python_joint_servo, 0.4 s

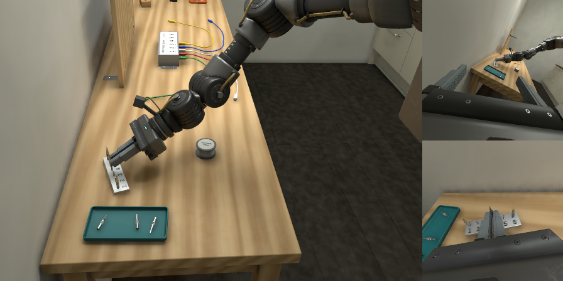R joints 61 55 -111 81 18 -12 -95, 649 -396 43, 82 26 -50, 30 -95 0, 6. L joints 39 36 -43 78 -42 32 -136, 600 138 186, 25 -97 -7, -95 -26 15, 110. Torso joints 800. Base. Camera 518 358 666, -10 -79 -60, -99 10 5
right.servo_j([1.056, 0.954, -1.930, 1.410, 0.309, -0.201, -1.652])
right.gripper.move(0.006)
left.servo_j([0.683, 0.632, -0.743, 1.365, -0.732, 0.567, -2.369])
left.gripper.move(0.110)
torso.move(0.800)
base.move(0.000, 0.000, 0.000)

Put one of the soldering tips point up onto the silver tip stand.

right.servo_j([1.068, 0.962, -1.929, 1.429, 0.281, -0.211, -1.651])
right.gripper.move(0.000)
left.servo_j([0.682, 0.633, -0.741, 1.368, -0.732, 0.566, -2.367])
